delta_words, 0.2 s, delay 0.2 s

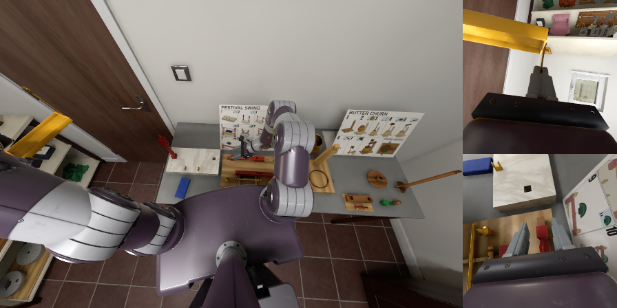R 18 844 434, -72 69 4, 5 0 100, 44. L -691 387 217, -77 55 33, -39 0 -92, 3. Base. Camera 922, 0 89 46, 100 0 0

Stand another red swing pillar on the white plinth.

R down 2 tipaway 0 L right 0 tipaway 0 close 3 B500500500
